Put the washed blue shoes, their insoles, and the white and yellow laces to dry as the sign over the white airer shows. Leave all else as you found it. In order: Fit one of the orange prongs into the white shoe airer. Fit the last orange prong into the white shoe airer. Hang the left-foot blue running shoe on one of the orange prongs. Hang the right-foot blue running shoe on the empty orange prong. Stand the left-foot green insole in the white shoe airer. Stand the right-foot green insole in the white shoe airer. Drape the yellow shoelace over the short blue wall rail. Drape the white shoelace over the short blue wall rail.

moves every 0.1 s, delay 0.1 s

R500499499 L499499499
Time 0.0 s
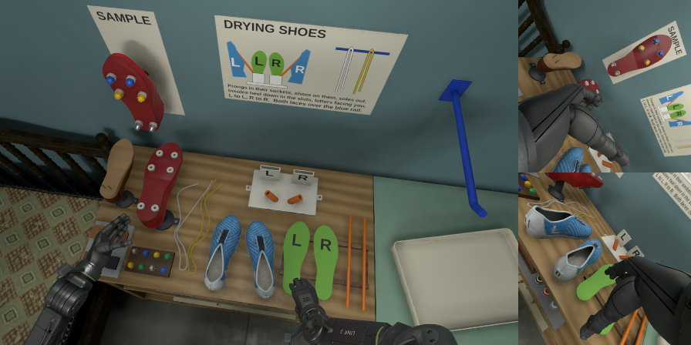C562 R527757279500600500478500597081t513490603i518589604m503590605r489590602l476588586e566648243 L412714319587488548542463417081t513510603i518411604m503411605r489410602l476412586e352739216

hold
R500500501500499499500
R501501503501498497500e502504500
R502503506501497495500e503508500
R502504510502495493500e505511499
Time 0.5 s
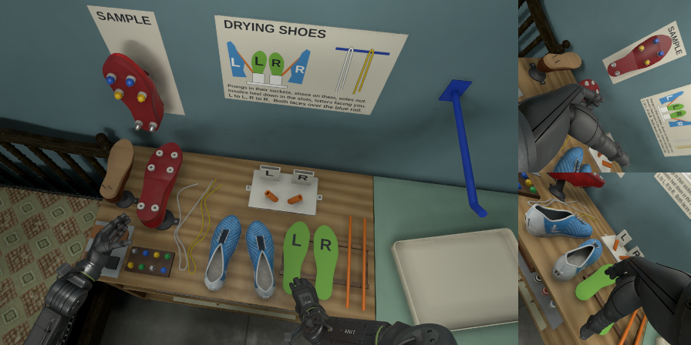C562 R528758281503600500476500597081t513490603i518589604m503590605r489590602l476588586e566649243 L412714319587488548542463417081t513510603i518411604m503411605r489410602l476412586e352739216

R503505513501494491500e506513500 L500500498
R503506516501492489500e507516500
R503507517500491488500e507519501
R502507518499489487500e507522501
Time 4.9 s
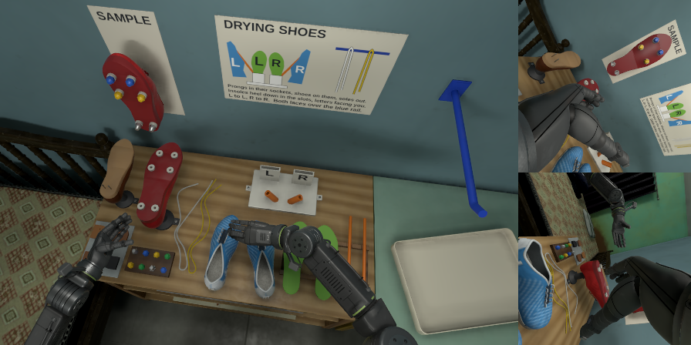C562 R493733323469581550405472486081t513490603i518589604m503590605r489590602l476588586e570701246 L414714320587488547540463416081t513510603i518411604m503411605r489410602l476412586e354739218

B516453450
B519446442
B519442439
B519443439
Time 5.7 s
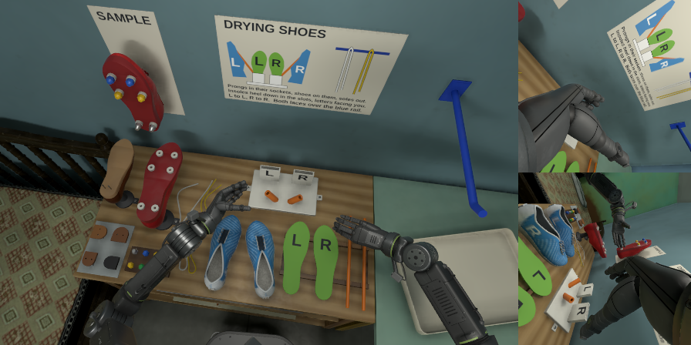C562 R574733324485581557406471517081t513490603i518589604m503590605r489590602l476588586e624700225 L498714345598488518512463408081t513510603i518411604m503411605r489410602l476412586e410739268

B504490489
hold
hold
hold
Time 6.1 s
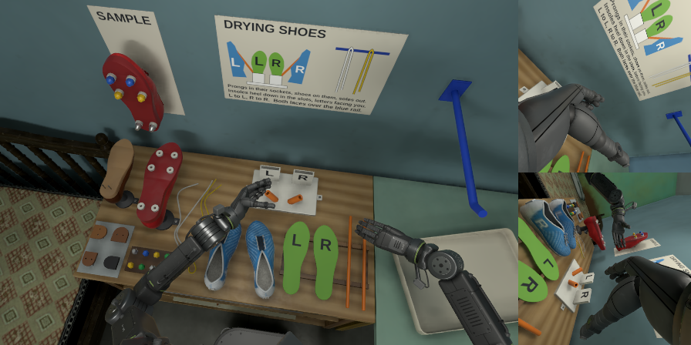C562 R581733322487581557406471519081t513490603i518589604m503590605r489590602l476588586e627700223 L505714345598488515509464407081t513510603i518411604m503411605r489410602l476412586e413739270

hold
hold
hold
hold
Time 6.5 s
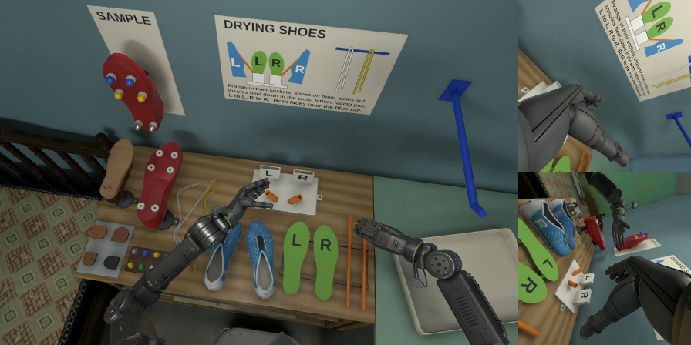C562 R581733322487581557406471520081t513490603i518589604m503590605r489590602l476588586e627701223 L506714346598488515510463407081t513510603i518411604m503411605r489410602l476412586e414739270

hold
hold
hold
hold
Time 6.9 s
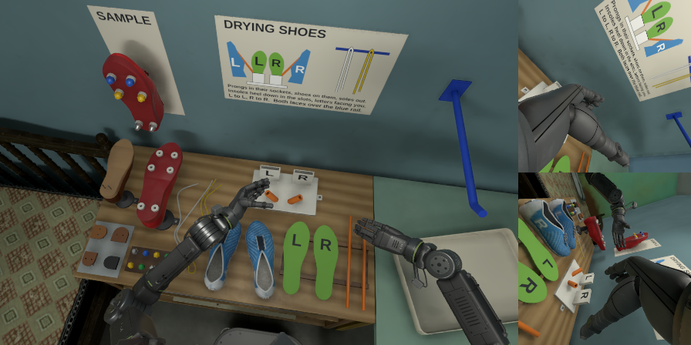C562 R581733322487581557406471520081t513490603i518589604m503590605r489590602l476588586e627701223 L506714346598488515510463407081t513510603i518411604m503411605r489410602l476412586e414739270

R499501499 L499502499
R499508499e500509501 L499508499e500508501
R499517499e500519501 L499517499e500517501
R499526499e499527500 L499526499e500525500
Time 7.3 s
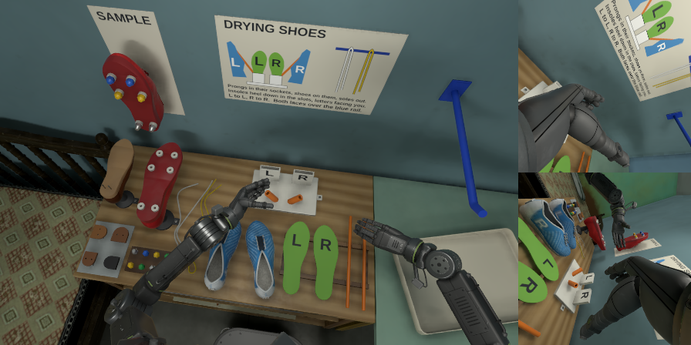C562 R581735322487581557406471520081t513490603i518589604m503590605r489590602l476588586e627703223 L506715346598488515510463407081t513510603i518411604m503411605r489410602l476412586e414742270

R499530499e499531500 L499531499e500528498
R499530499e499530500 L499531499e500528498
R499528499e499529500 L499528499e500527499
R499524499e500526501 L499524499e501526501
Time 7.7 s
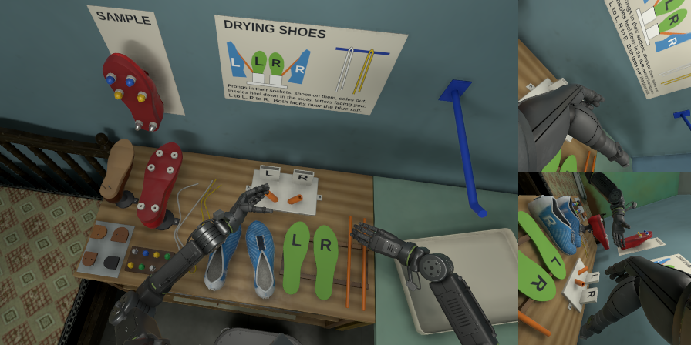C562 R581745322487581557406471520081t513490603i518589604m503590605r489590602l476588586e626713223 L506726346598488515510464407081t513510603i518411604m503411605r489410602l476412586e414751270

R499517499e501522501 L499517499e501524504
hold
L499502499
hold
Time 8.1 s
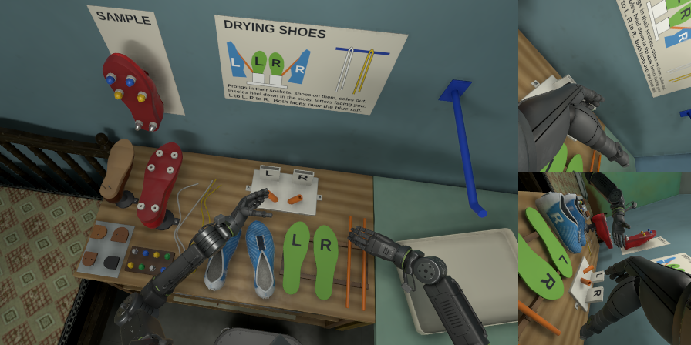C562 R581751322487581557406471520081t513490603i518589604m503590605r489590602l476588586e627718223 L506731346598488515510463407081t513510603i518411604m503411605r489410602l476412586e414757271

hold
hold
R500500499
Rt500501501i500499501m500498500r500498500l500499501
R499503499498499499500t500507501i500493501m500493500r500493500l500495503 L497500499501500502500
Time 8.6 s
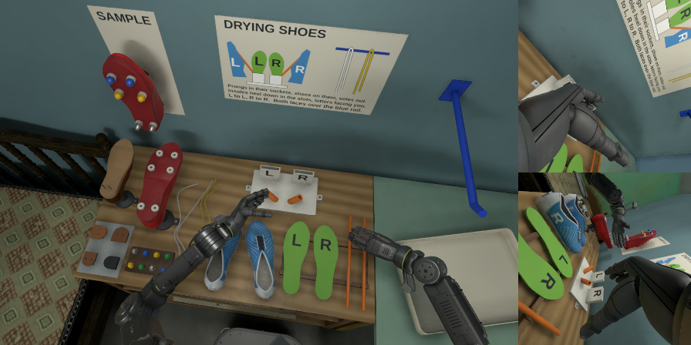C562 R581751322487581557406471520081t513490603i518589604m503590605r489590602l476588586e627718223 L506731346598488515510463407081t513510603i518411604m503411605r489410602l476412586e414757270

R498507500496499498500t500511501i500488501m500488500r500488500l500491504 L495501499503501504500
R498514504491497497500t500514501i500490500m500488500r500488500l500491504 L491503499506502508500
R497521507486496496500t500513500m500488500r500488500l501492503 L486505499509504511500
R497526510482494495500t500512500i500493499m500488500r500488500l500491502 L483507498511504514500
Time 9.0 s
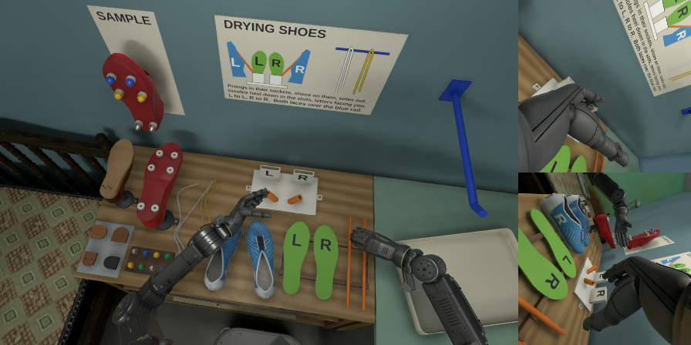C562 R581753322488584554406474519065t513500605i518577606m503579605r490579602l476580590e626720225 L505732345599492514510467406081t513510603i518411604m503411605r489410602l476412586e412756271

R496529510480494493500t500512500i500489500m500488500r500488500l500488501 L481508498512505516500
R495533506479493493500t500512500i500488500m500488500r500488500l500487500 L481508498513505517500
R495536500479493492500t500504500i500489500m500495500r500495500l500495500 L480507498513505518500
R495539495479493493500t500503500i500495500m500495500r500495500l500495500 L480507497513505518500
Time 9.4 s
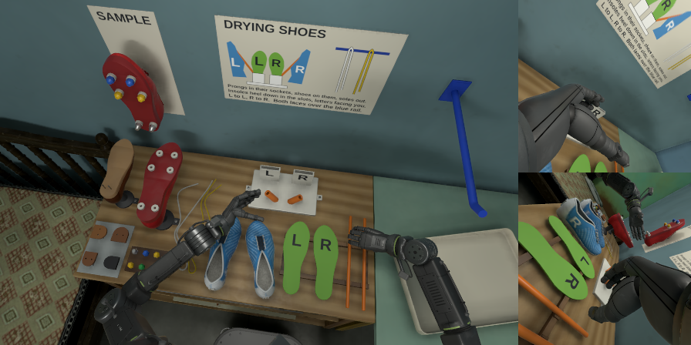C562 R580765325491595529402485517035t513516605i518565606m503563605r490562602l477564591e620730240 L498736345599511508510484402081t513510603i518411604m503411605r489410602l476412586e400745272

R496541491480494493500m500499500r500498500e489505527 L481507497513505518500
R496537490482494494500t501515497i500493499m500495499e492499524 L482507497513505518500
R498531491485495494500t500502500i500498500m500499500e494496521 L482508498513505518500
R499520494490497496500e496496516 L481508498514505518500
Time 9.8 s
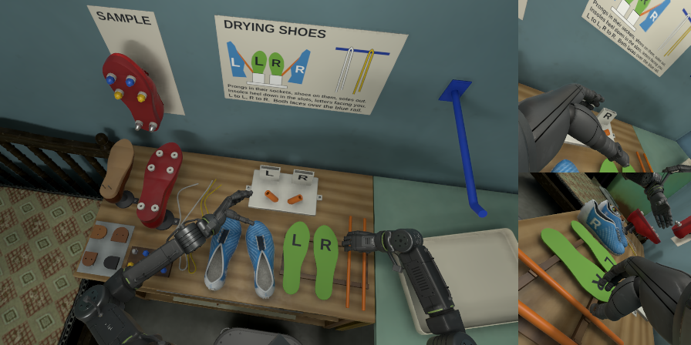C562 R579779322497600506401496511022t513523604i518558605m503559605r490560602l477561592e617731248 L492739344595531506506501400081t513510603i518411604m503411605r489410602l476412586e392736272

R499511497494498498500e498496511 L481508497513505517500
L482507497513505517500
L482507496513505517500
L483508497513505518500
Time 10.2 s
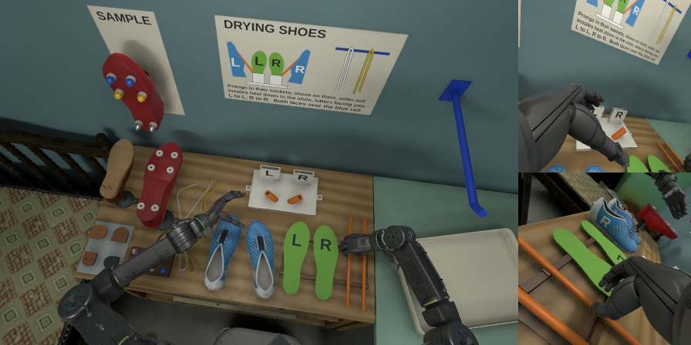C562 R579783321499600498400500509027t513520605i518559606m503559605r490560602l477561592e617730251 L486742344588547506499515401081t513510603i518411604m503411605r489410602l476412586e388730272

L483508497513505518500
L483508497513505518500
L483508496513505518500
L483509496513505518500
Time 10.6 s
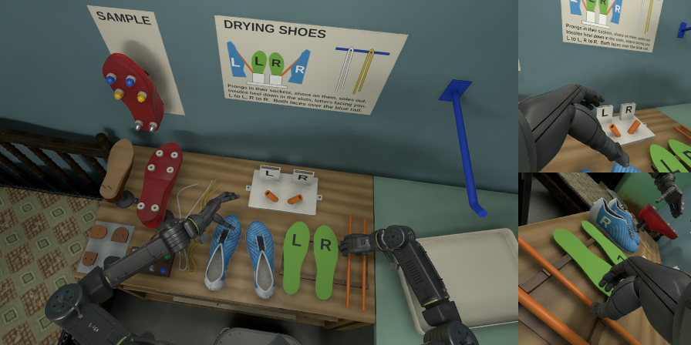C562 R579783321499600498400500509027t513519605i518559606m503559605r490560602l477561592e617730251 L479746343575565511487531406081t513510603i518411604m503411605r489410602l476412586e383722270

L482508496513505518500
L483509496513505518500
L483508496513505517500
L483509496513505517500
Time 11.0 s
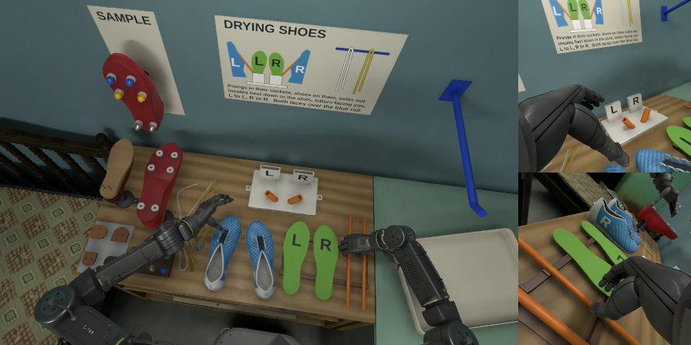C562 R579783321499600499400500509027t513519605i518559606m503559605r490560602l477561592e617730251 L473749343563576517475540412081t513510603i518411604m503411605r489410602l476412586e381718268

L483509496513505518500
L483509496513505518500
L484509496513505518500
L483510496513505518500
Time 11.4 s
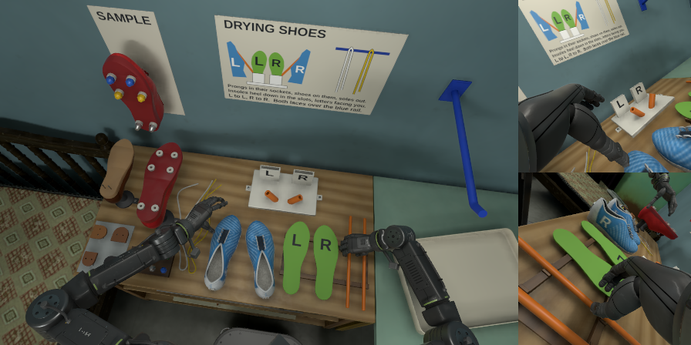C562 R579783321499600499400500509027t513519605i518559606m503559605r490560602l477561592e617730251 L466753342545585528459547422081t513510603i518411604m503411605r489410602l476412586e379714265

L483510496513505518500
L483510496513505518500
L483509496513505517500
L483510496513505517500
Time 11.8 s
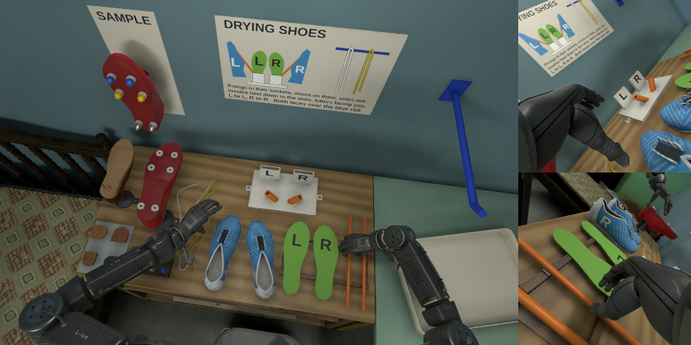C562 R579783321499600499400500509027t513519605i518559606m503559605r490560602l477561592e617730251 L460756341530588538447548431081t513510603i518411604m503411605r489410602l476412586e378713263

L483510496513505517500
L484510495513505518500
L483510495513505518500
L483510496513505517500
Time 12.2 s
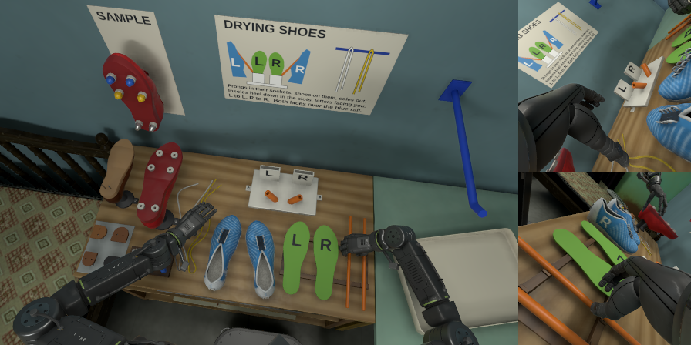C562 R579783321499600499400500509027t513519605i518559606m503559605r490560602l477561592e617730251 L453760341513585551431545443081t513510603i518411604m503411605r489410602l476412586e376711259

L484510496512504516500
L487509497510503514500
L490506497507502510500
L494503498504502506500
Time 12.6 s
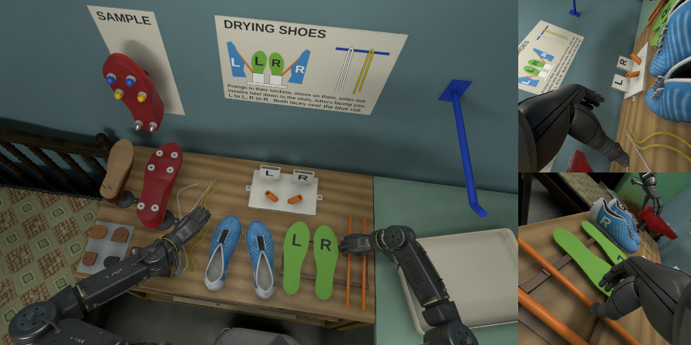C562 R579783321499600499400500509027t513519605i518559606m503559605r490560602l477561592e617730251 L448763340501578562421539453081t513510603i518411604m503411605r489410602l476412586e375710258

hold
hold
hold
hold
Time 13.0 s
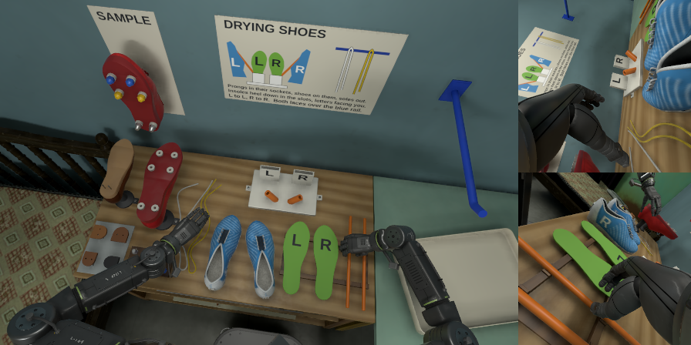C562 R579783321499600499400500509027t513519605i518559606m503559605r490560602l477561592e617730251 L447764340499577564419537455081t513510603i518411604m503411605r489410602l476412586e375709257

hold
hold
R501500499 L500499498
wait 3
R500502499
R500505499500500499500e500498503
R500511499e499498504
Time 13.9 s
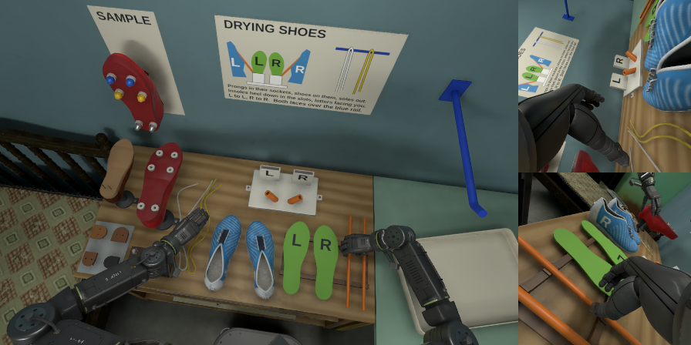C562 R579784321500600499400500509027t513519605i518559606m503559605r490560602l477561592e617730251 L447764340499577564419537455081t513510603i518411604m503411605r489410602l476412586e375709257

R500516499e498500504
R500519499
R499519499
R500515499
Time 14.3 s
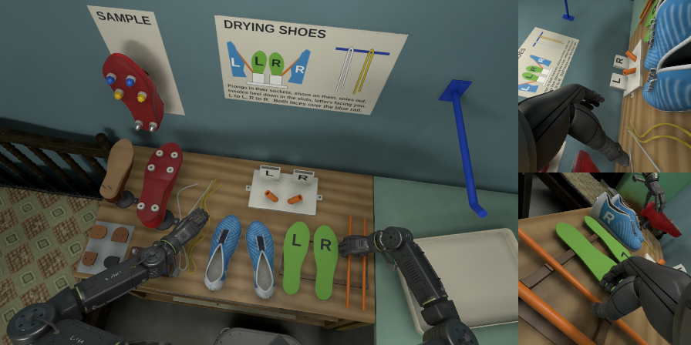C562 R579789321500600498400500509027t513519605i518559606m503559605r490560602l477561592e616730252 L447764340499577564419537455081t513510603i518411604m503411605r489410602l476412586e375709257

R500511499500500500500
hold
hold
hold
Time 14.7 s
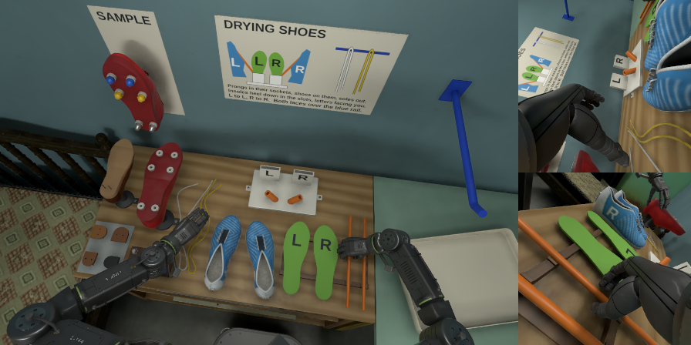C562 R579793321500600498400500509027t513519605i518559606m503559605r490560602l477561592e615732252 L447764340499577564419537455081t513510603i518411604m503411605r489410602l476412586e375709257

hold
Rt500505500i500494500m500495500r500495500l500495500
hold
Rt500505500i500494500m500495500r500495500l500495500
Rt500505500i500494500m500495500r500494500l500495500
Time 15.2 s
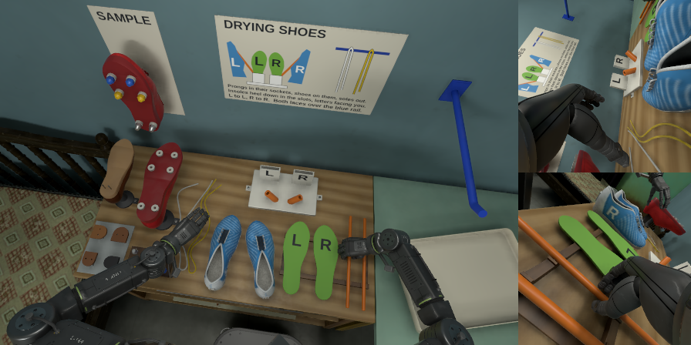C562 R579793321500600498400500509018t513524605i518553606m503555605r490555602l477557592e615732252 L447764340499577564419537455081t513510603i518411604m503411605r489410602l476412586e375709257

Rt500505500i500494500m500495500r500495500l500495500
Rt500505500i500494500m500495500r500494500l500495500
Rt500505500i500493500m500495500r500494500l500495500
Rt500500499i500498500m500495500r500494500l500495500
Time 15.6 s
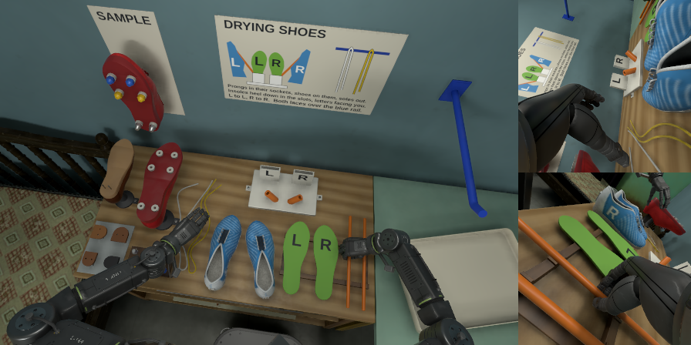C562 R579793321500600498400500509009t513527605i518549606m503549605r490549602l477551592e615732252 L447764340499577564419537455081t513510603i518411604m503411605r489410602l476412586e375709257

Ri500499499m500494500r500494500l500495500
Rt500507498i500493498m500499499r500493500l500493500
Rt501513497i500493498
Rt501519495i499492497m500500498r500497499
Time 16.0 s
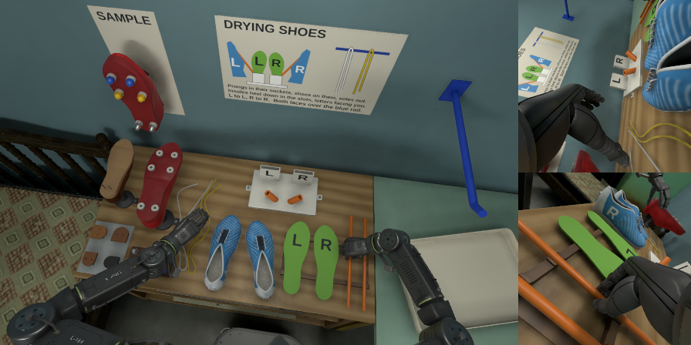C562 R579793321500600498400500509008t513525605i518545606m503546605r489543604l476543592e615732252 L447764340499577564419537455081t513510603i518411604m503411605r489410602l476412586e375709257

Ri499493497m500498498r501496498
Rt501517495m500498499
Rm500499500
hold
hold
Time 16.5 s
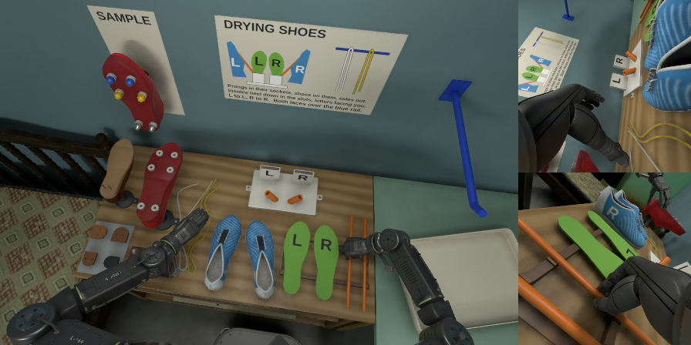C562 R579793321500600498400500509007t513526605i518545606m503546605r489543603l477542592e615732252 L447764340499577564419537455081t513510603i518411604m503411605r489410602l476412586e375709257

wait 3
R500497499
R500493499
R497484501501500500500
R493475505502499500500
R485469510505497498500
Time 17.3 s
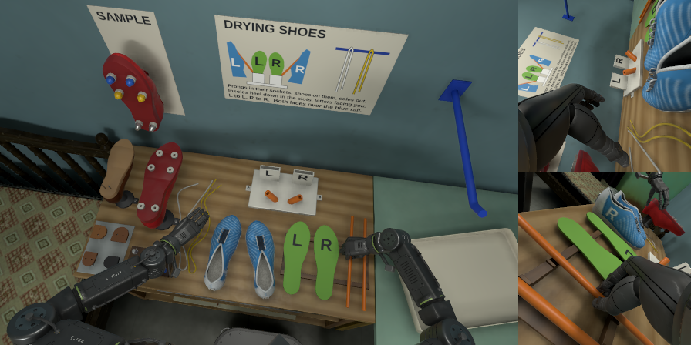C562 R578790321500600499400500509007t513526605i518545606m503546605r489543603l477542592e616730252 L447764340499577564419537455081t513510603i518411604m503411605r489410602l476412586e375709257

R477469515509495497500
R469471519514492495500 L499500499
R464474522517490495500
R461475524518489494500
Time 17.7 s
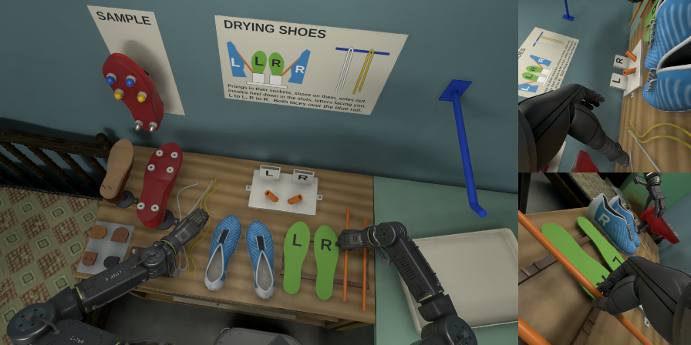C562 R571780327504599510400504502006t513526605i518545606m503546604r489543603l477542592e615729256 L447764340499577564419537455081t513510603i518411604m503411605r489410602l476412586e375709257

R458475525518489494500e488498523
R455473526519489494500
R452471526519489495500
R449470525519489495500t500517495i500494498r501496498
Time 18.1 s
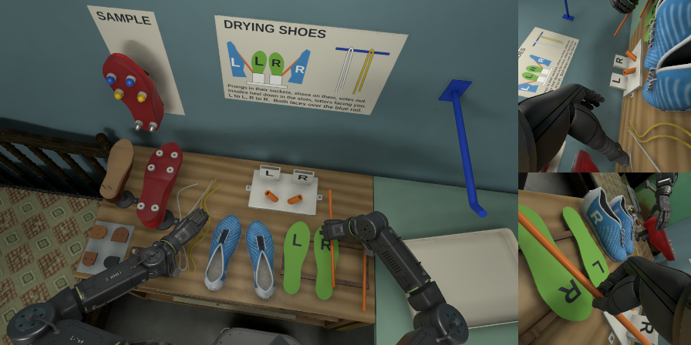C562 R558772336508595529401511492006t513526605i518545606m503546604r489543603l477542592e612728262 L447764340499577564419537455081t513510603i518411604m503411605r489410602l476412586e375709257

R448469525520489495500
R447469524520489495500
R447469524520489495500
R446469524520490495500
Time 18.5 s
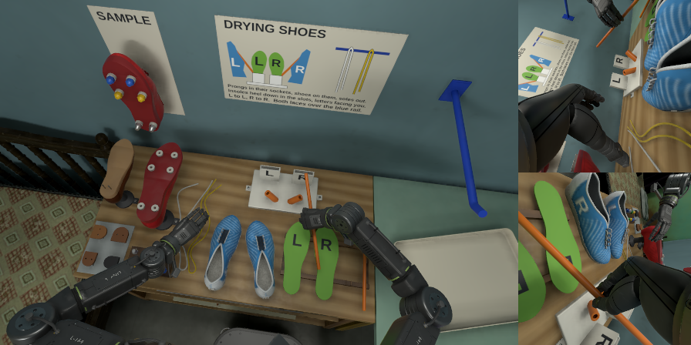C562 R541762345509585551404521483006t513526605i518545606m503545604r490543603l477542592e604728272 L447764340499577564419537455081t513510603i518411604m503411605r489410602l476412586e375709257

R446471524521490494500
R446473524521491494500
R447475524521491494500
R448478524521491495500
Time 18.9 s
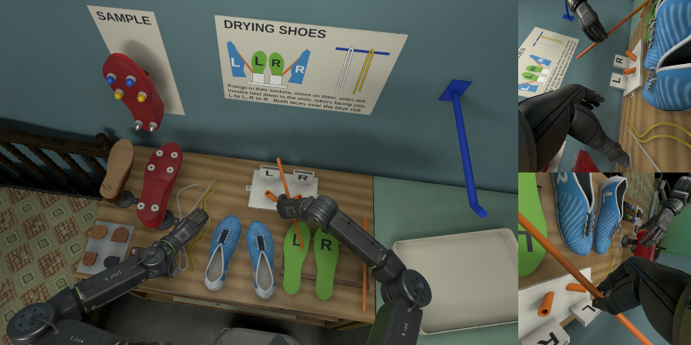C562 R519751356507568573409534477006t513526605i518545606m503545604r490543603l477542592e589726285 L446764340499577564419537455081t513510603i518411604m503411605r489410602l476412586e375709257

R450481524521491495500
R453485524521491495500
R456488525520492494500
R460492524520492494500
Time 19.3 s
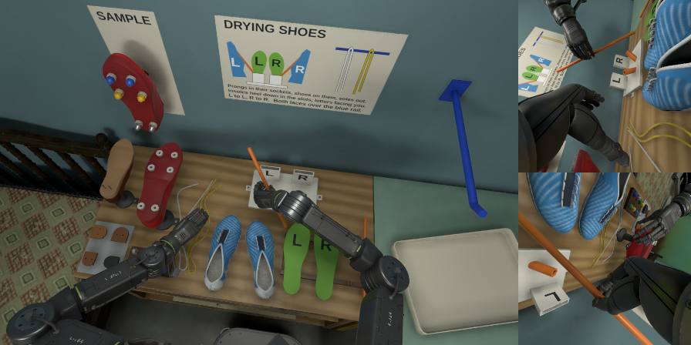C562 R504744364503551586413543477006t513526605i518545606m503545604r490543603l477542592e580724290 L446764340499577564419537455081t513510603i518411604m503411605r489410602l476412586e375709257

R463495523520492494500
R467498522520492494500
R471501522519492495500
R477504519516494496500
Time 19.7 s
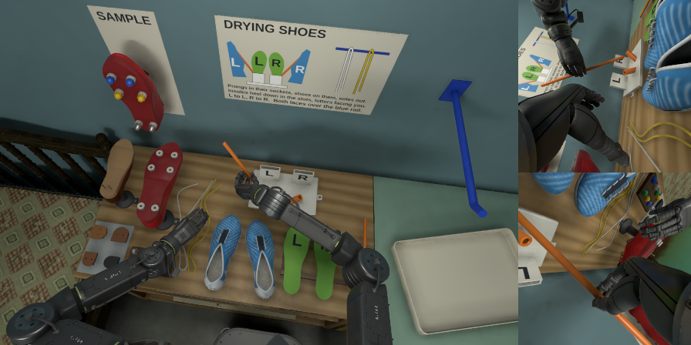C562 R488741374496527596419556481006t513526605i518545606m503545604r490543603l477542592e566723295 L446764340499577564419537455081t513510603i518411604m503411605r489410602l476412586e375709257

R484506514512496497500
R491506508507498498500i499495498
hold
hold
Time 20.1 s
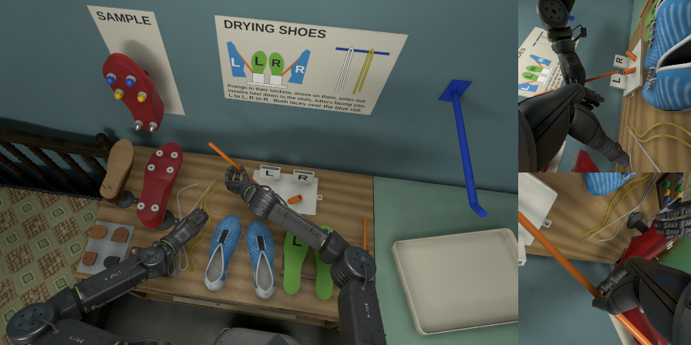C562 R482742379492514599422561485006t513526605i518545606m503546604r490543603l477542592e561724295 L446764340499577564419537455081t513510603i518411604m503411605r489410602l476412586e375709257

R501500499
hold
hold
R502502499
R504504499
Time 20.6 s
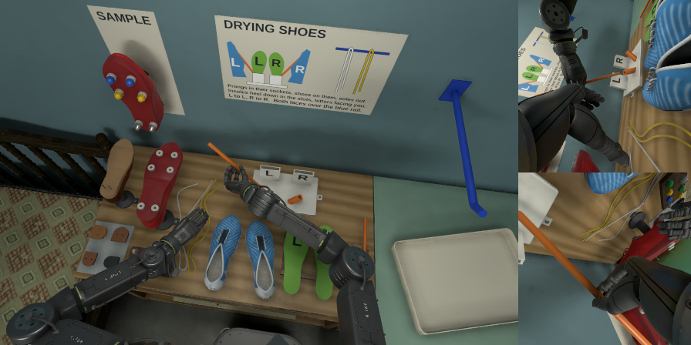C562 R482743380492514599422561485006t513526605i518545606m503546604r490542603l477542592e561725295 L446764340499577564419537455081t513510603i518411604m503411605r489410602l476412586e375709257

R506508499501499501500
R508510499
R508510499
R507509498
